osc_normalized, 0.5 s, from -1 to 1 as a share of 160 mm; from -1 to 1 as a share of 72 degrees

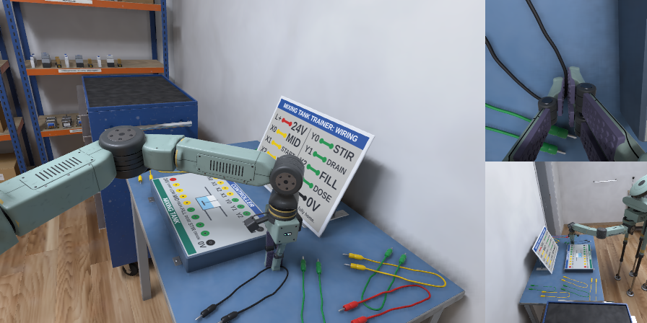R 784 -227 17, 0 0 -100, 53 85 0, 3. Base. Camera 284 -537 560, 68 60 -43, 68 -73 6

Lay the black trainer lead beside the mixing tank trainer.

[-0.133, -0.002, 0.361, 0.000, 0.000, 0.034, 0.99, 0.000, 0.000, 0.000]
